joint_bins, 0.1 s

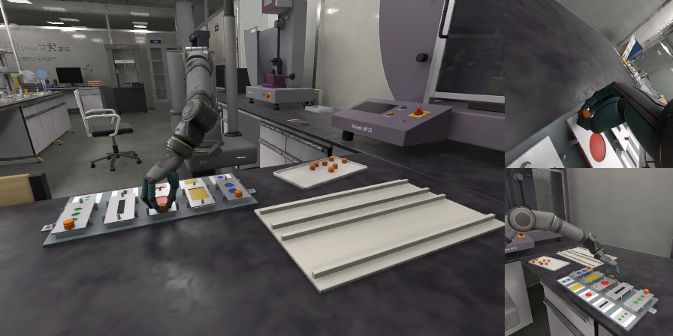R joints 14 45 2 75 130 -48 -92, 595 -215 837, 2 -6 -100, 34 -94 6, 10, tips 13 28 104, 18 51 105, 3 50 105. Torso joints 459. Base. Camera 1146 -219 1112, -87 34 -35, 37 93 -1

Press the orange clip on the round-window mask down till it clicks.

128 128 128 128 128 128 128 0 128 130 128 128 128 128 128 126 128 128 128 128 128
